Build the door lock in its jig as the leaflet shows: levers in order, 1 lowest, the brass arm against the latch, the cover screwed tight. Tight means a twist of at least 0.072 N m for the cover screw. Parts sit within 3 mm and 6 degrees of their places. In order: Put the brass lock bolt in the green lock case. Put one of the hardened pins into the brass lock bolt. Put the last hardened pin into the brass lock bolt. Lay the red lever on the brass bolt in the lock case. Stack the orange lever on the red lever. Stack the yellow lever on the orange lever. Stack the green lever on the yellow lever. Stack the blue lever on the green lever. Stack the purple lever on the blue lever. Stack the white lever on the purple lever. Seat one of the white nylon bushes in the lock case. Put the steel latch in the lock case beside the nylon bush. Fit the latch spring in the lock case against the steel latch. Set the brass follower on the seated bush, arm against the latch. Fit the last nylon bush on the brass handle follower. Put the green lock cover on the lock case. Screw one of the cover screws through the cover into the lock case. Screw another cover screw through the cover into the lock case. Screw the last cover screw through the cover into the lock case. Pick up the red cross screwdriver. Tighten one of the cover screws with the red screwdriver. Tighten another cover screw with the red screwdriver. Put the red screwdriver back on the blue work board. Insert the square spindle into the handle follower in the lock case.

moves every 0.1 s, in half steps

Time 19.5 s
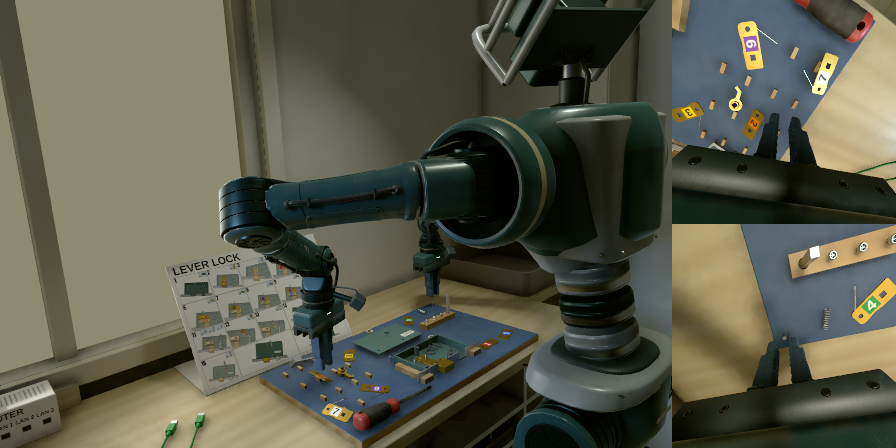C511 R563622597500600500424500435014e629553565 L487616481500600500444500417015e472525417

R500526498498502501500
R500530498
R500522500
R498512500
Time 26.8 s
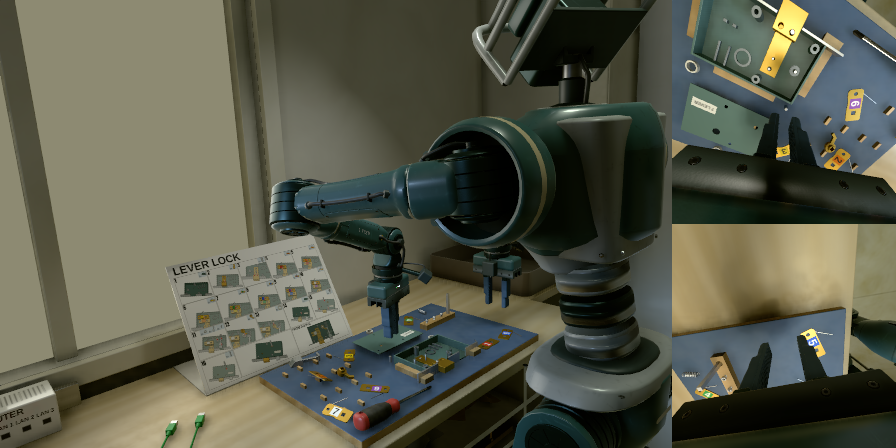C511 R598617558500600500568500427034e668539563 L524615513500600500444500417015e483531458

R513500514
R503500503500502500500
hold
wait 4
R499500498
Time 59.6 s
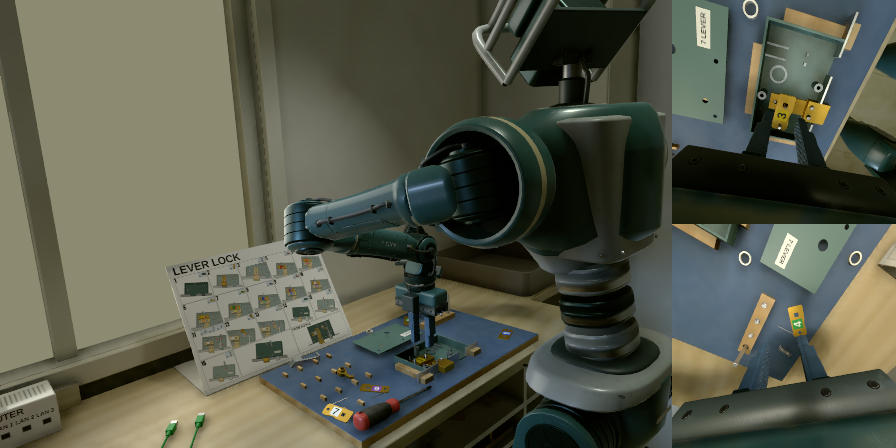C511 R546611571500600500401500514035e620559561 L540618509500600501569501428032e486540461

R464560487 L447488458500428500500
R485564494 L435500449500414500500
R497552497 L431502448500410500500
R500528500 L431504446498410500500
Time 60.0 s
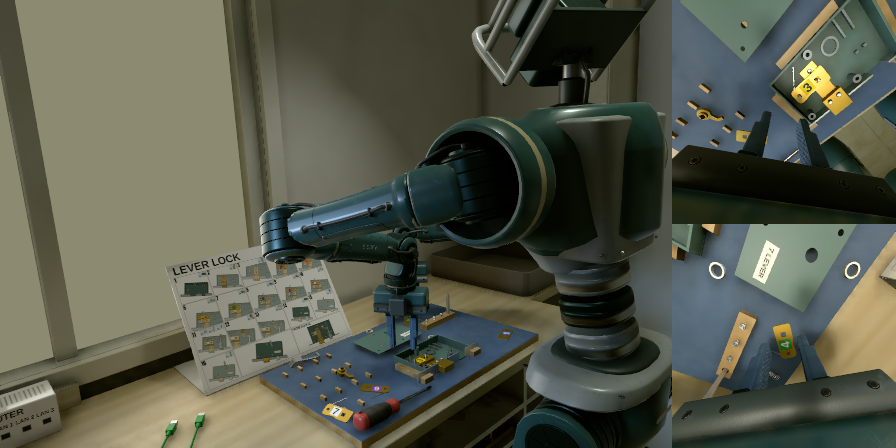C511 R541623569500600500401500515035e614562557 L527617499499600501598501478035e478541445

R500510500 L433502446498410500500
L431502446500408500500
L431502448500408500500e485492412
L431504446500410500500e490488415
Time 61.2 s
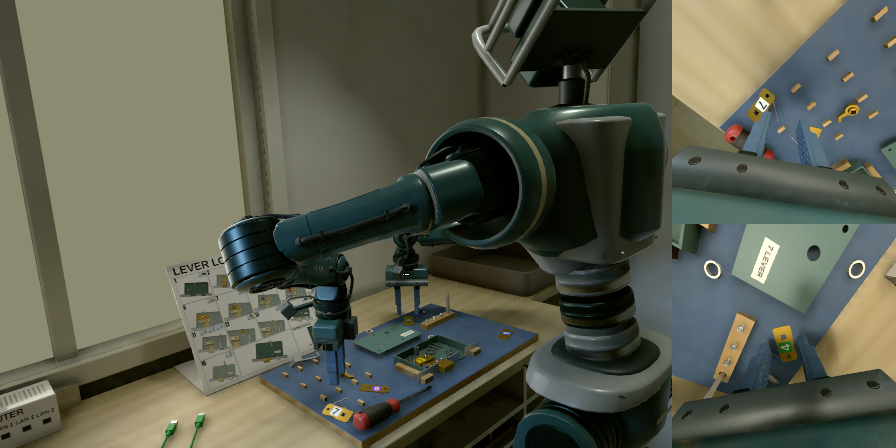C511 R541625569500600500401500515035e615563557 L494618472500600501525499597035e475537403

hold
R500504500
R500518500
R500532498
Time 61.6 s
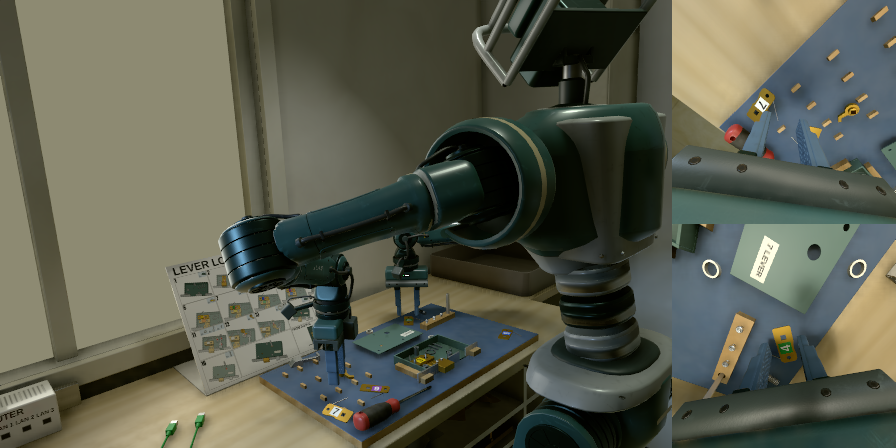C511 R541626569500600500401500515035e614563556 L494618472500600501525499597035e475537404

R500532498
R500524500
R500512502
hold
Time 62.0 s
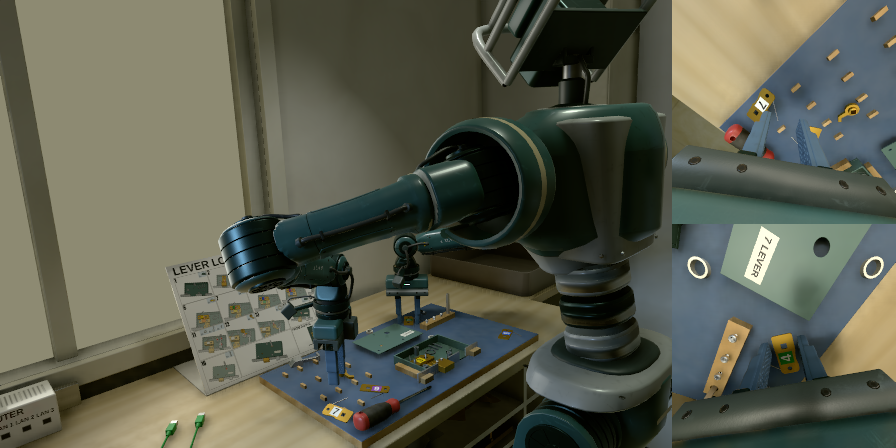C511 R541631569500600500401500515035e614565555 L494618472500600501525499597035e475537404

R502502500
R502502500500500500482
hold
R500502500
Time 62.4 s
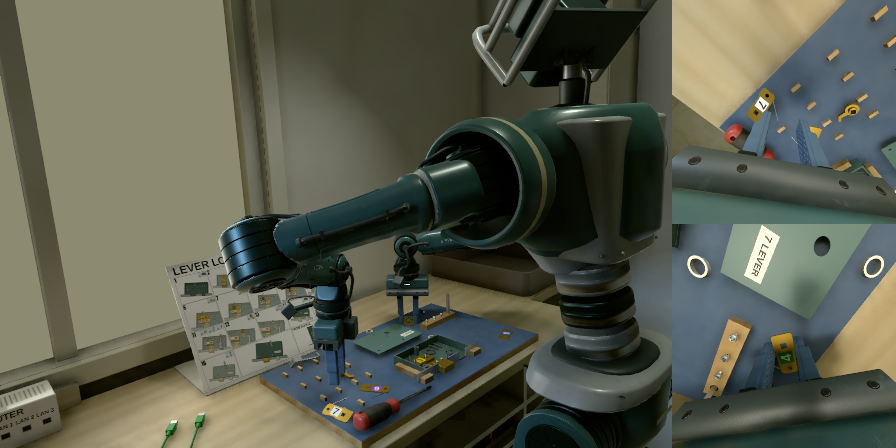C511 R541631569500600500401500515026e614565555 L494618472500600501525499597035e475537404

hold
hold
hold
R500478500
R499458498500496500500
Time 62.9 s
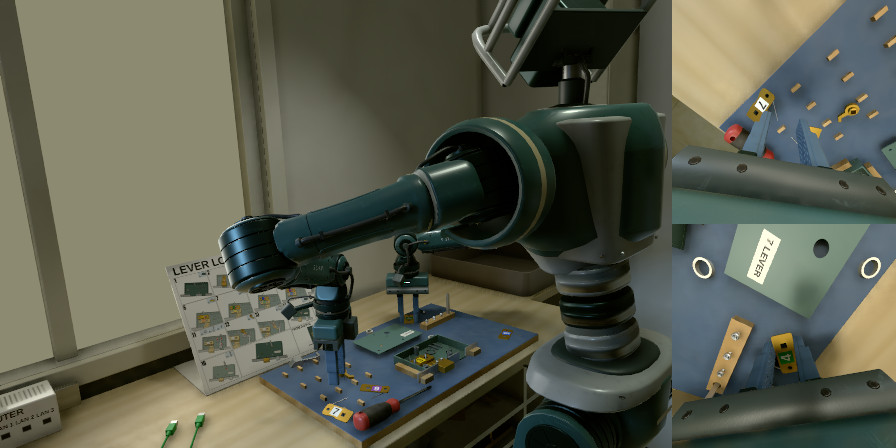C511 R541628569500600500401500514025e614565555 L494618472500600501525500597035e475537404

R499452489500484500500
R501462473498468500490
R502478453499446498500
R503492439500426498500
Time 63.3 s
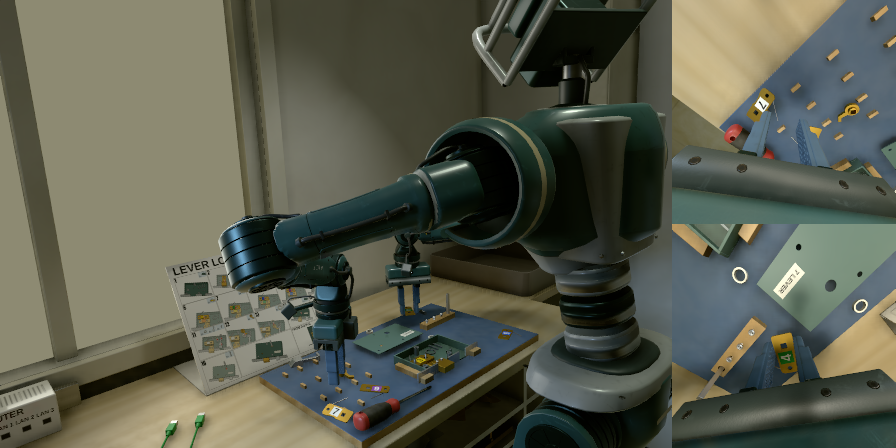C511 R541622562501600500401501484025e615562558 L494618472500600501525500597035e475537404

R503500429500416500500
R503500429498416500500
R502500428498416500500
R502500428500414500500
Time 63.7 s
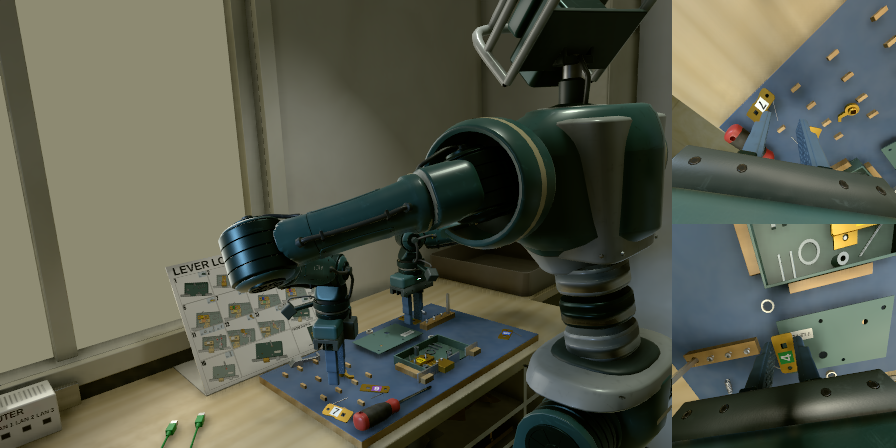C511 R542622547501600500429501429025e615562558 L494618472500600501525500597035e475537404

R502502428500416500500
R503502429498416500500
R503500429498416500500
R502500428498416500500
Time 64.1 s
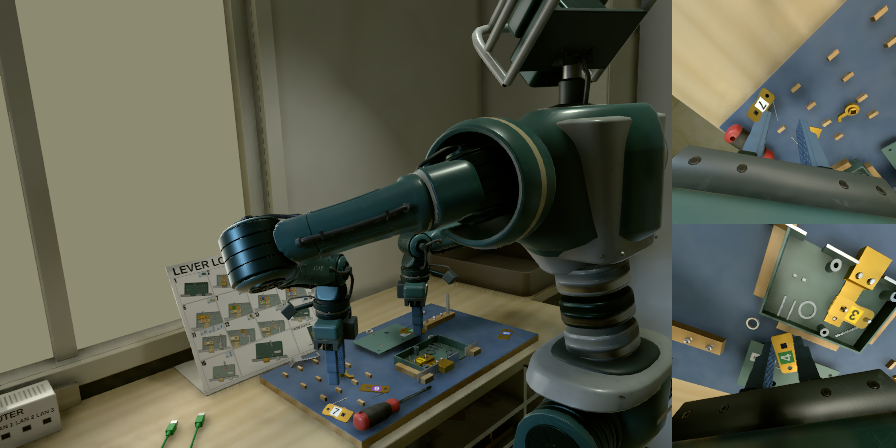C511 R542622533501600500476500403025e612561557 L494618472500600501525500597035e475537404

R502500428500416500500
R502500428500416500500
R503500431498418501500
R503502437498424500500
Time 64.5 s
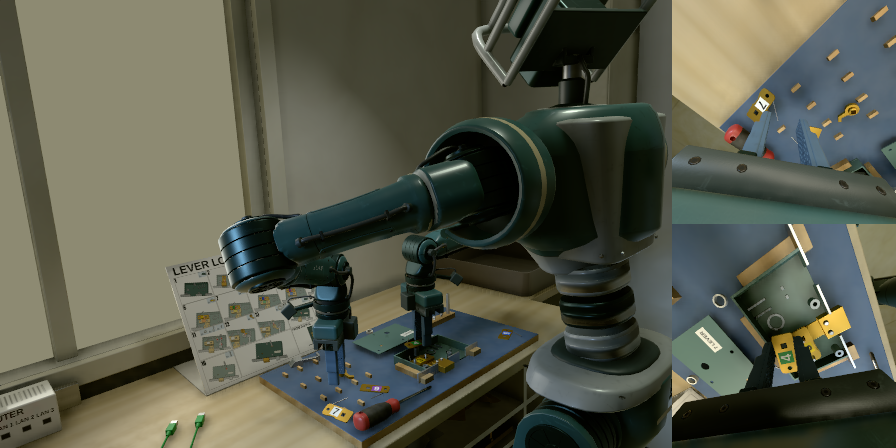C511 R543623517501600500544500410025e606560556 L494618472500600501525500597035e475537404

R503510455500444500500
R499514471500466500500
R499510487498484500500
R501504496
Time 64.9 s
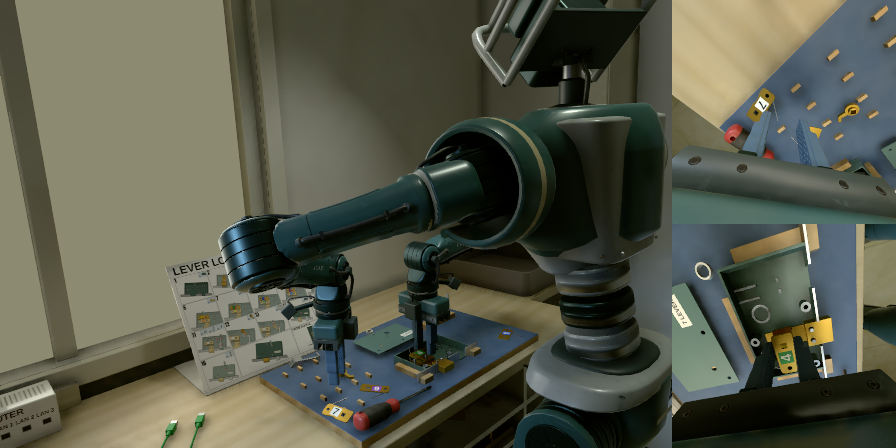C511 R543625511501600500563499423025e603560554 L494618472500600501525500597035e475537404

hold
R500500500
hold
R500504500
R500508500
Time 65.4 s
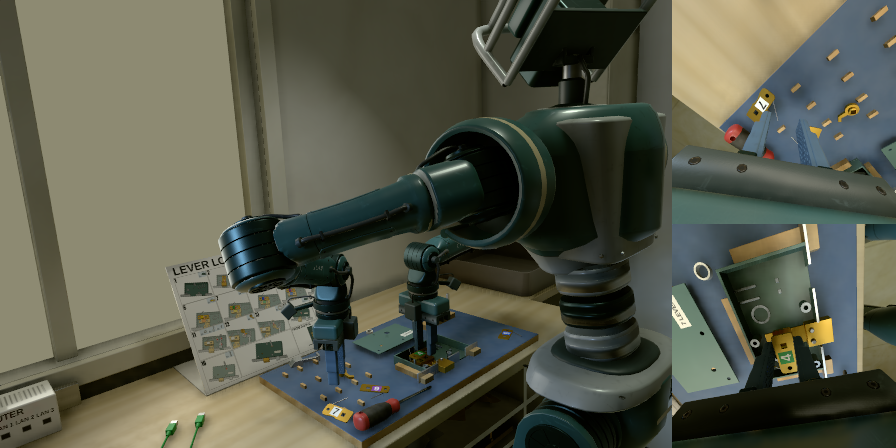C511 R543625511501600500563499422025e603560554 L494618472500600501525499597035e475537404

R500508500
R500508500
R500510500
R500510500
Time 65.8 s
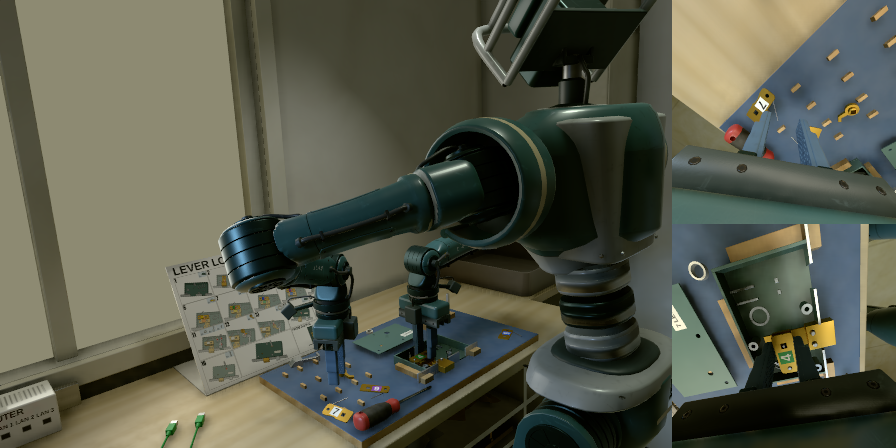C511 R543627511501600500563499422025e603561553 L494618472500600501525499597035e475537404

R500508500
R500508500
R500506500502500500500
hold
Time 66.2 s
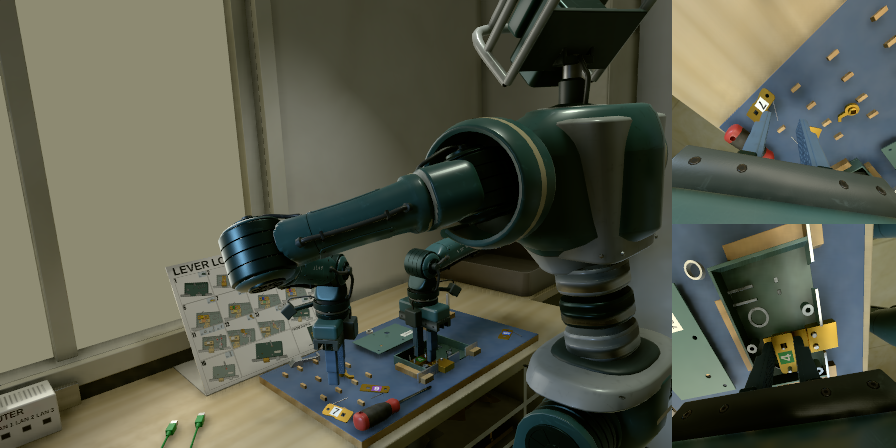C511 R543629511501600500563500422025e603561553 L494618472500600501525499597035e475537404

hold
R500500500500500500510
R500500500500500500504
hold
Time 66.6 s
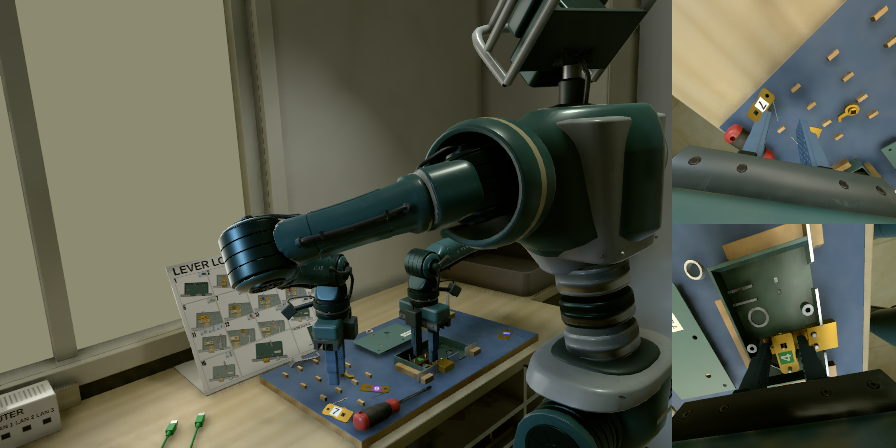C511 R543629511501600500563500422030e603561553 L494618472500600501525499597035e475537404

hold
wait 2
R502496500
R505478503500502500500
R511460507500510500506
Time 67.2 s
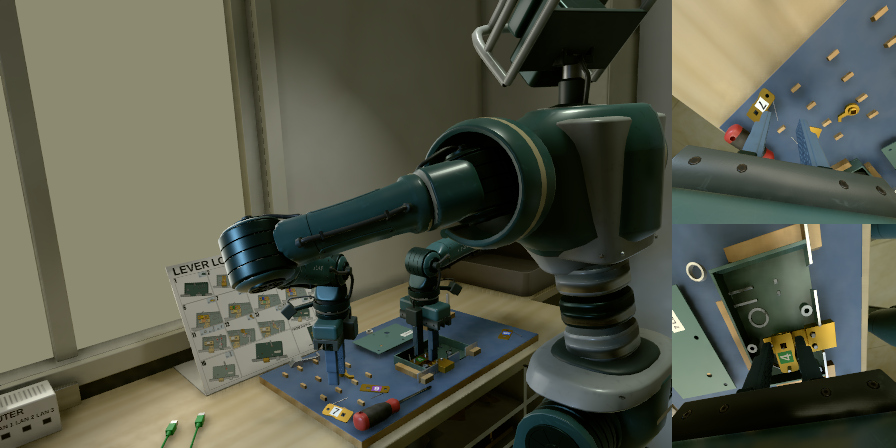C511 R544627511501600500562500422029e604561553 L494618472500600501525499597035e475537404

R523466514500536500500
R538482520498564500500
R551496525498582500500
R558500531500590500500
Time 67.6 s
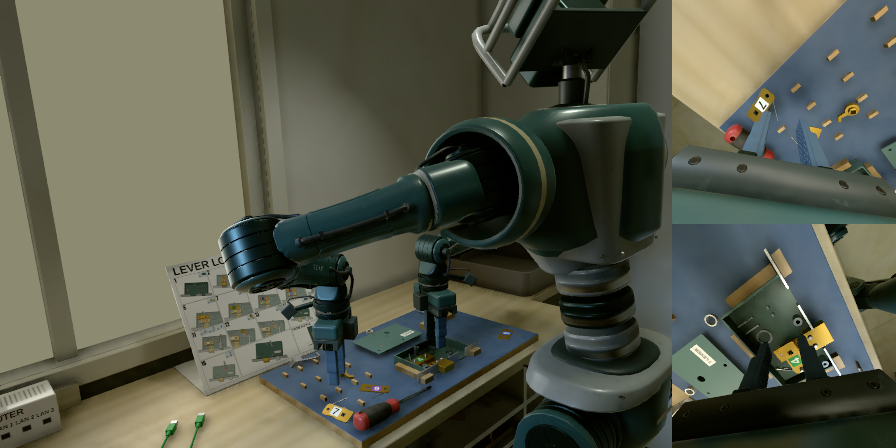C511 R551622515501600500526500404035e612561557 L494618472500600501525499597035e475537404

R562502532500592498500
R562502532500592498500
R562502532500592500500
R562500534500592500500
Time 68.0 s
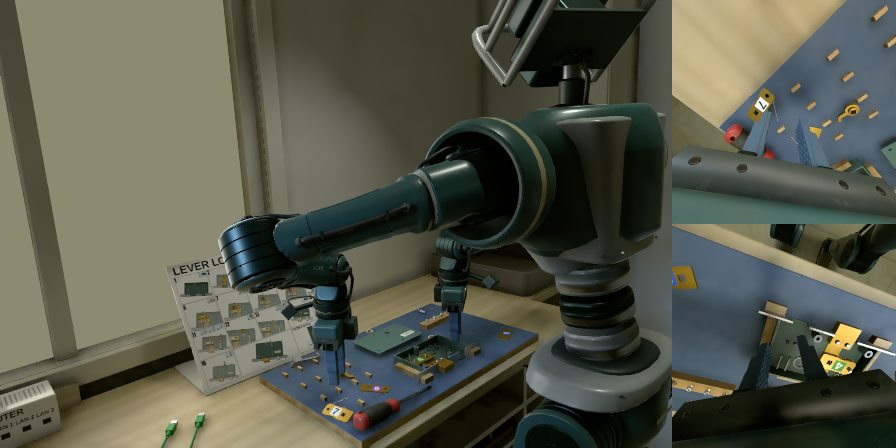C511 R564622522501600500461500408035e629565559 L494618472500600501525499597035e475537404

R562500534500594498500
R560502532500594498500
R561502530500590500500
R560502532500590500500
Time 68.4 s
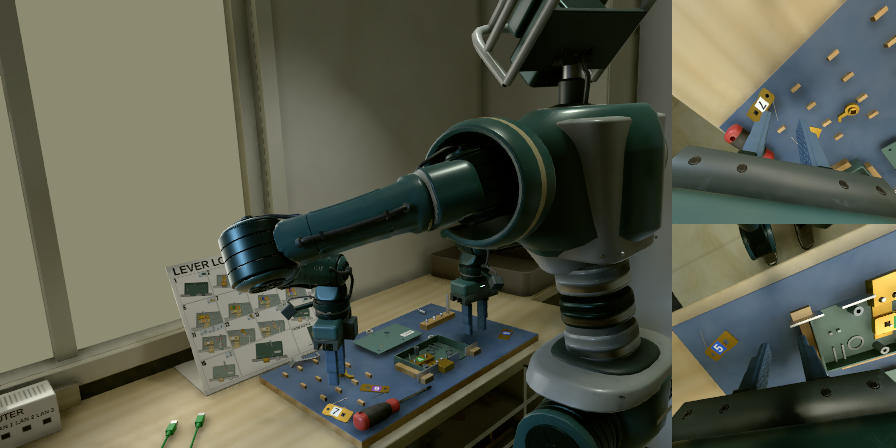C511 R577622529500600500412500453035e646566558 L494618472500600501525499597035e475537404

R560502532500592500500
R560502534500592500500
R560502532500590498500
R556502531500586498500
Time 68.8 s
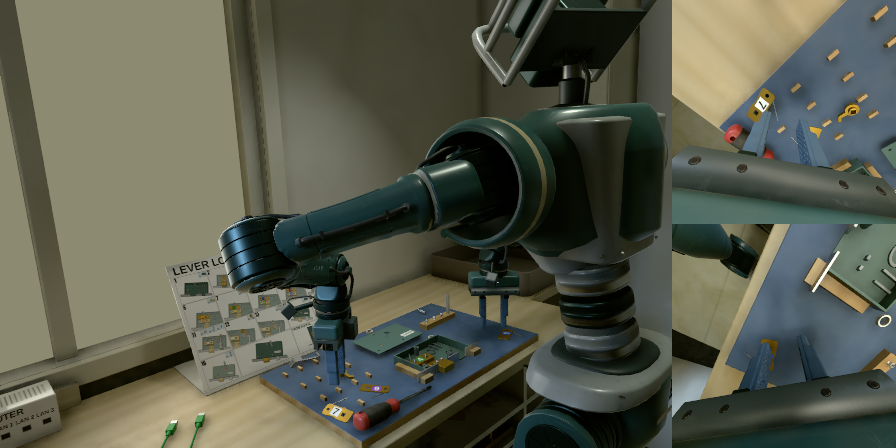C511 R590623536500600500402500519035e662563555 L494618472500600501525499597035e475537404

R542510523500564500500
R528518513500538500500
R513514505500518500500
hold
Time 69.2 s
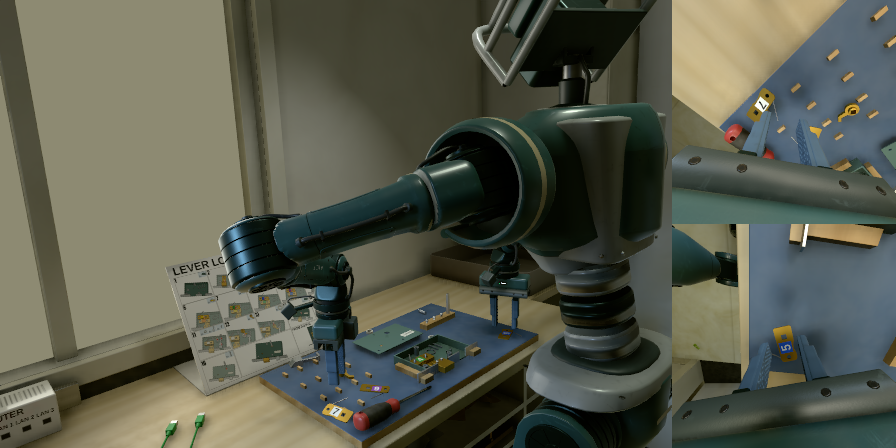C511 R596625539500600500413500550035e669560553 L494618472500600501525499597035e475537404

hold
hold
R500518500
R500532500500498498500
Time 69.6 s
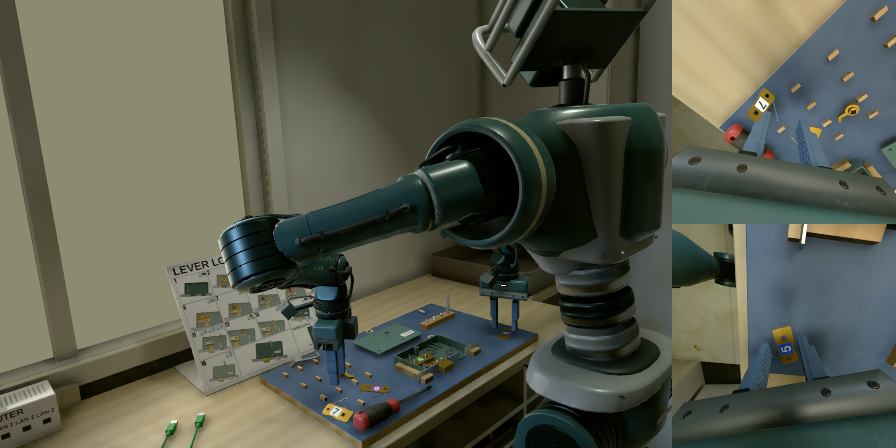C511 R597628539500600500413500550035e669561553 L494618472500600501525499597035e475537404

R500534500
R498524500
R500514500
hold
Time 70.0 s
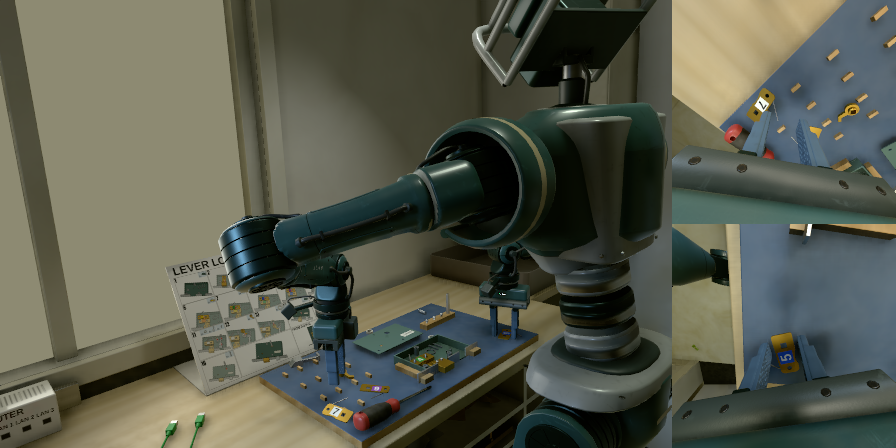C511 R596632539501600500413500549035e668563552 L494618472500600501525499597035e475537404

hold
R500502500500500500482
hold
hold
hold
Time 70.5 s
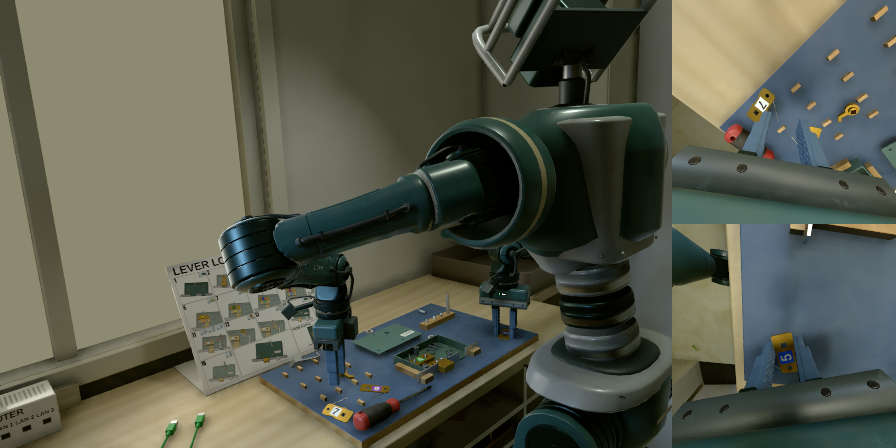C511 R596632539501600500413500549025e669563552 L494618472500600501525499597035e475537404

hold
hold
R500478500e500486508
R498456500500498500500
R489452495500484500500
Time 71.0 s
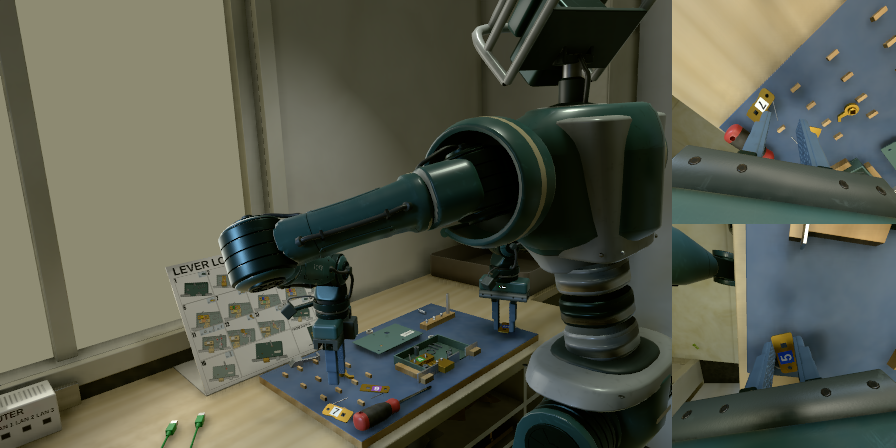C511 R596626539501600500412500548025e669561553 L494618472500600501525499597035e475537404

R476464488500466500500
R460478480500442500500
R449492475500424500500
R441500471500416500500
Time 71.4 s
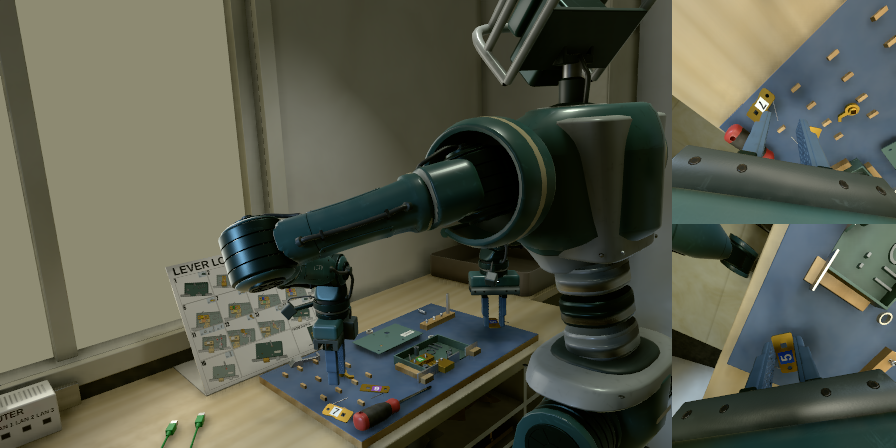C511 R587622535501600500400501504025e660563555 L494618472500600501525500597035e475537404

R442500469500414500500
R442500469500414500500
R443500471500414500500
R441500471500412500500
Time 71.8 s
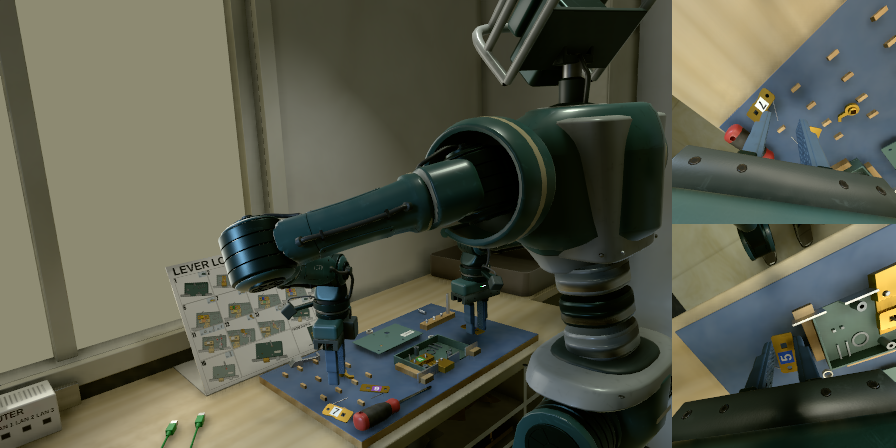C511 R575622528501600500417501444025e645566557 L494618472500600501525500597035e475537404

R444500469500414500500
R444500469500414502500
R442500469500414502500e426488506
R442500469500414500500
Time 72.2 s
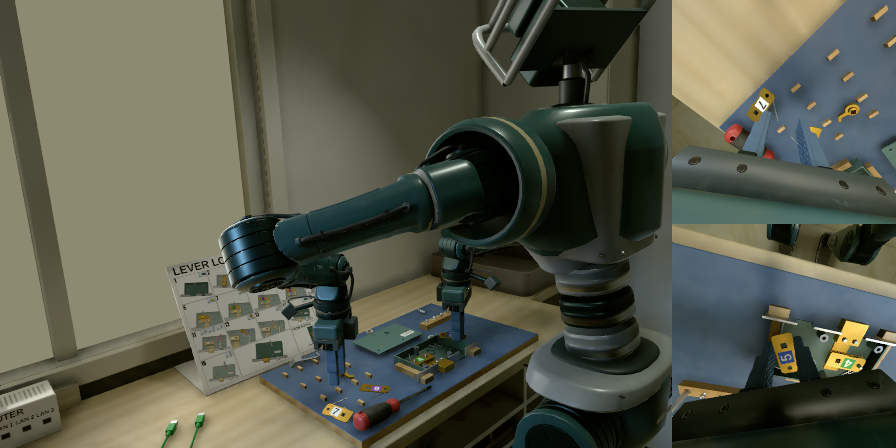C511 R563623522501600501467501406025e629566558 L494618472500600501525500597035e475537404

R442500469500414500500
R443500471500414502500
R444500469500414502500
R446500470500416500500
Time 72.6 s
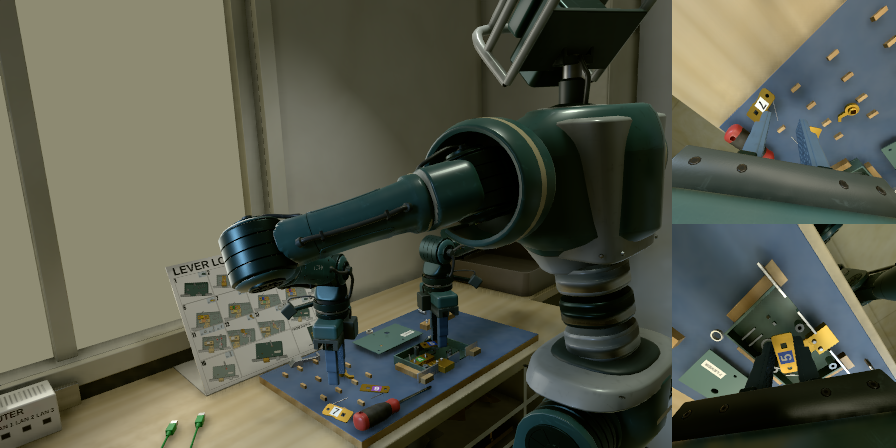C511 R552623516500600501522500402025e614562557 L494618472500600501525500597035e475537404

R449500473500422500500
R462506480500442500500
R476514488500464500500
R489512495500482500500
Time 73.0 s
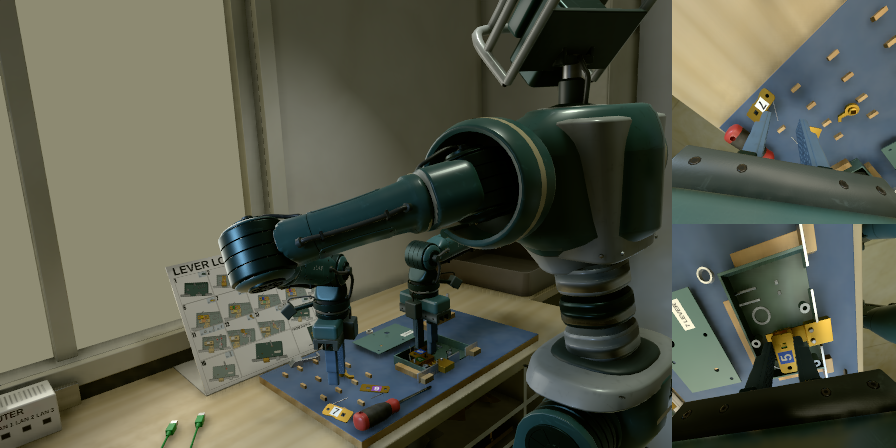C511 R543625511501600501563500422025e603560554 L494618472500600501525500597035e475537404

hold
R500500500
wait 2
R500504498
R500508498498500500500
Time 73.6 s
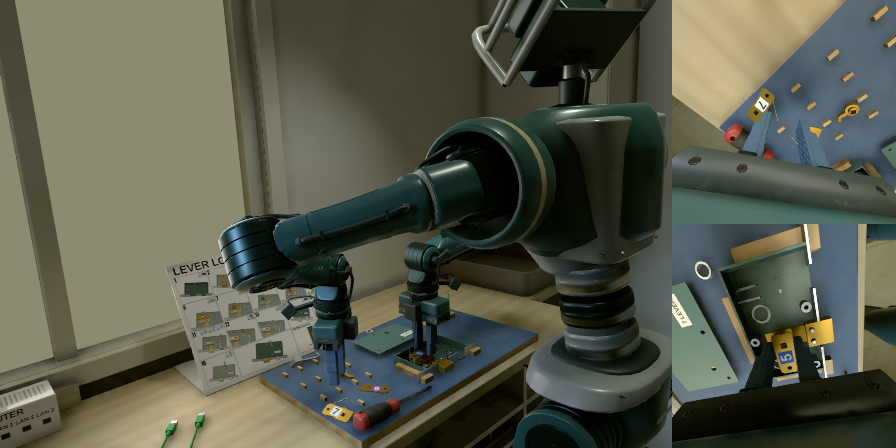C511 R543625511501600501563500423025e603560553 L494618472500600501525499597035e475537404

R500510498
R500510500
R500510500
R500510500
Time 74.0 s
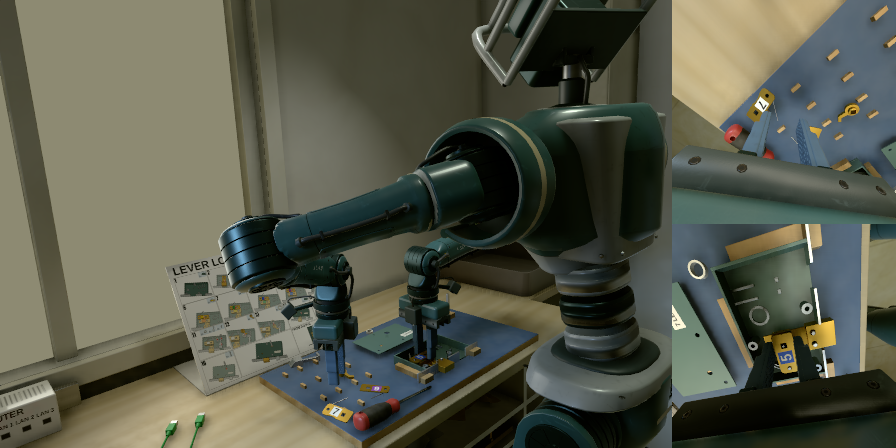C511 R543627511501600500563499423025e603561553 L494618472500600501525500597035e475537404

hold
hold
hold
R500500500500500500510
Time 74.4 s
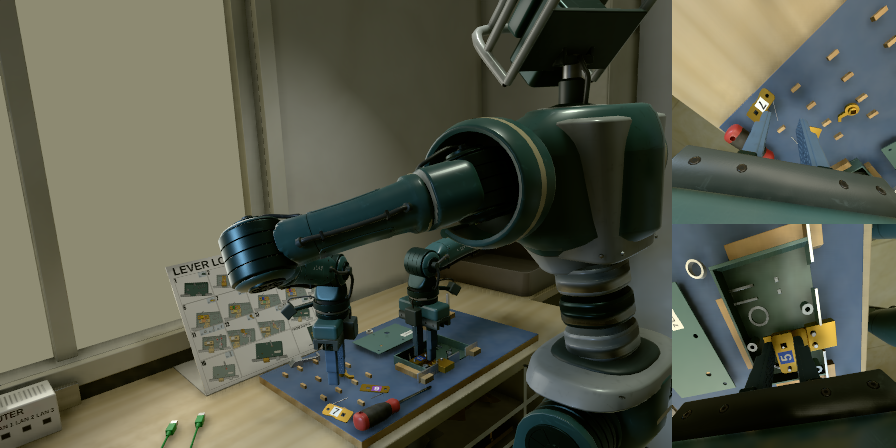C511 R543628511501600500563499423025e603561553 L494618472500600501525499597035e475537404

R500500500500500500504
hold
hold
R500488500
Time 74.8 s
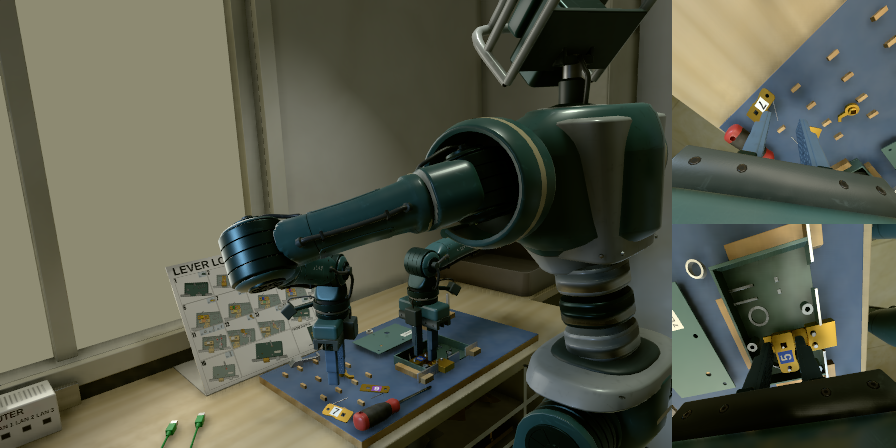C511 R543628511501600500563499423029e603561553 L494618472500600501525499597035e475537404

R500466500
R500446502
R500438500
R506438508500498500500
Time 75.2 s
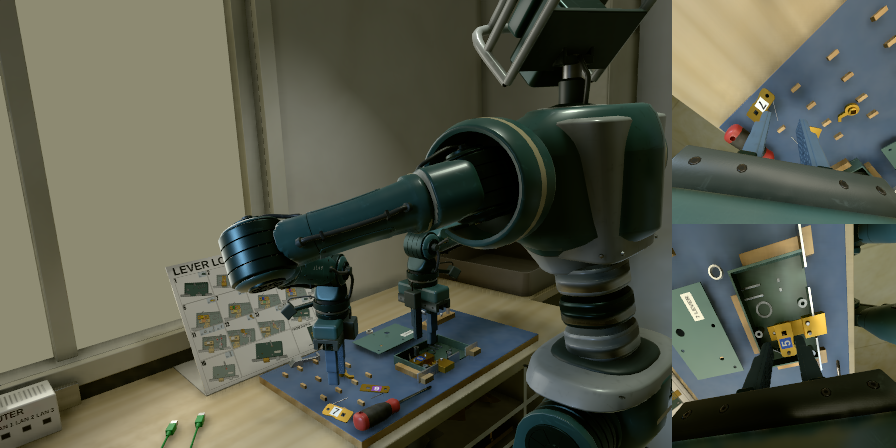C511 R543616511501600500564499423029e603557555 L494618472500600501525499597035e475537404

R516446520500490500500
R531462543500480500497 L512500509
R546484563500468500500 L531502526
R559500579500460498500 L551506544
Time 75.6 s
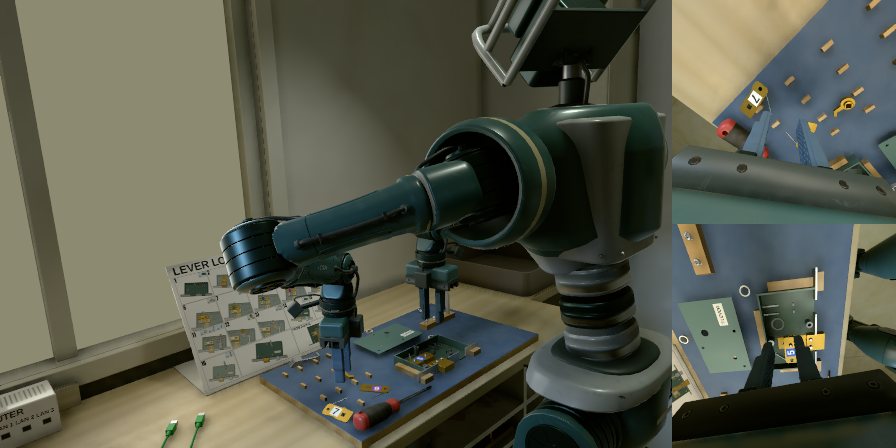C511 R551610521500600500576500435026e610551562 L498618476500600501525499597035e475538407

R562504583500458498500 L568512558e498526582
R562502582498458500500 L563522553
R562502582500458500500 L539536534
R562502583500458500500 L519536515
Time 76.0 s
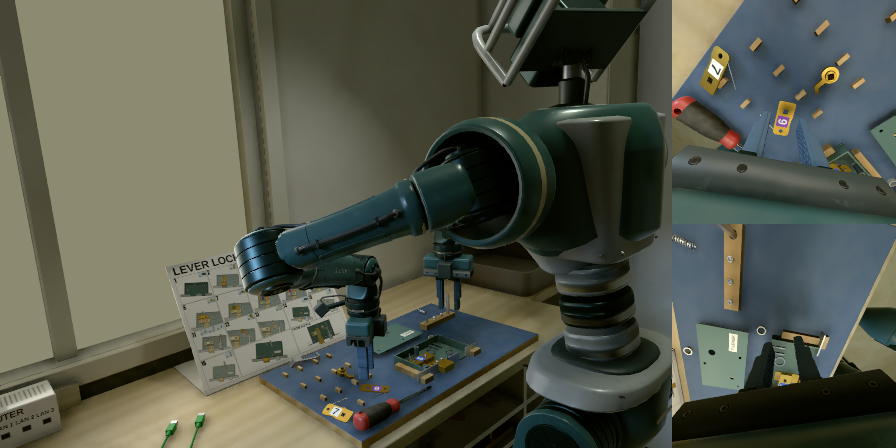C511 R562610537500600500591500458026e629545568 L508623485499600500525500597035e475544421

R561502579500458498500
R562502582500458498500 L502504500
R562502583500458500500
R560502583500458500500
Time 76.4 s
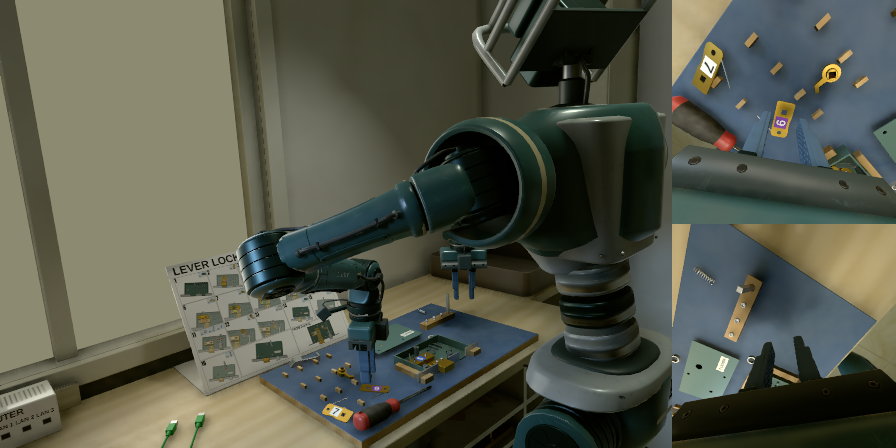C511 R577610556500600500600500491026e646539570 L509625485500600501525499597035e476546422

R562502582500458500500
R554502571500462500500
R542502556500470500500
R526502537500480498500
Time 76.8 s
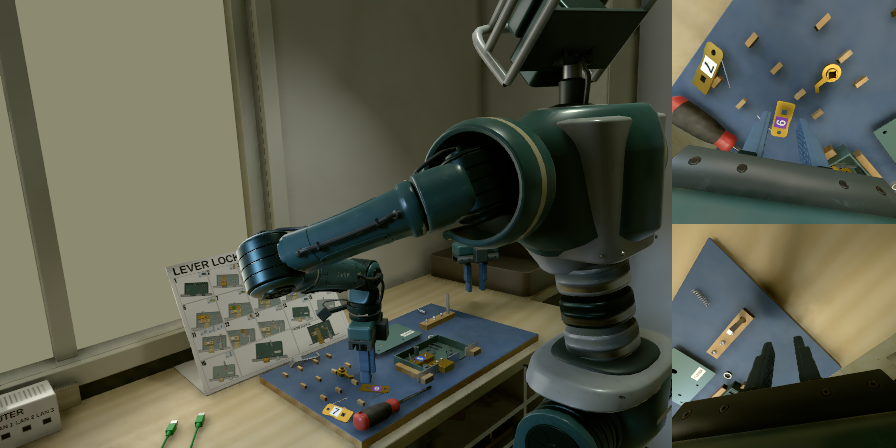C511 R587611570500600499599500516026e658535568 L509625485500600501525499597035e476546422

R510500517
hold
hold
hold
L498516501
